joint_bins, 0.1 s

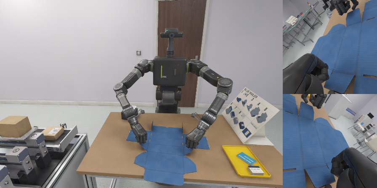R joints 57 34 -69 68 82 -42 -28, 587 -155 41, 6 6 -100, 65 75 8, 10, tips 12 15 107, 20 38 69, 6 44 74, -10 40 66, -22 39 60. L joints 75 33 -102 65 110 -27 -34, 592 146 42, 6 -6 -100, -63 77 -9, 10, tips 12 -16 107, 20 -38 69, 6 -44 74, -10 -41 66, -21 -39 60. Torso joints 350. Base. Camera 1407 0 727, -91 -17 -37, -17 98 -3

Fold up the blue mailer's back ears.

131 125 126 130 124 127 136 23 128 128 128 128 128 128 128 128 128 128 128 128 128 128 128 132 125 124 130 124 129 137 22 128 128 128 128 128 128 128 128 128 128 128 128 128 128 128 128 128 128 128
